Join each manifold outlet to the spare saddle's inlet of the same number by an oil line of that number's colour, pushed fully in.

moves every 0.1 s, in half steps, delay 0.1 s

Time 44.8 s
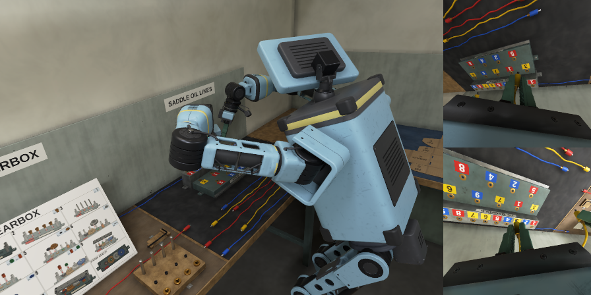C527 R488639556467594494482487402012e579589588 L476639521501594534406512468012e471585425

R406518520505504516500e452518457 L451524543514496508500e495516518
R425544517508504516500e462532470 L464552537513496509500e494528516
R443548515511502517500e475528480 L474562533515498512500e493530511
R463550512511500514500 L484566527513498513500
R475554506512500511500 L491570520510500512500
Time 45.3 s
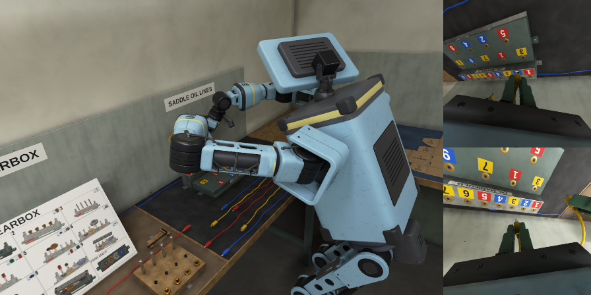C527 R470648560454589501481491402012e570595580 L466651531492589545406508466012e469592429

R480556506511500510500 L493570519509500511500
R480552506509500511500 L493566519509500511500
R478550507509500511500 L493566519509500511500e496528517
R480548506509500511500 L493562519509500511500e498528515
R486536504508500509500 L494548513507500507500e499526513
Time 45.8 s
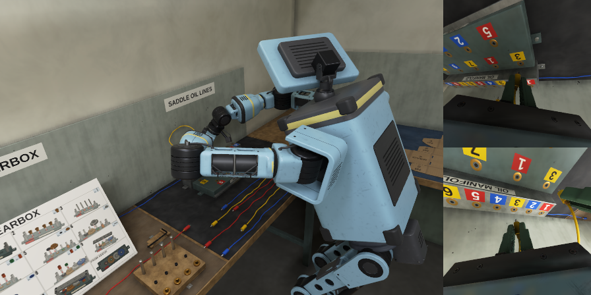C527 R465661561447584508482498402012e568602579 L464668536484584552406502467012e468599433

R490520504504500507500 L496528509505500504500
L499518503
R498500501 L498502501501500502500
hold
hold
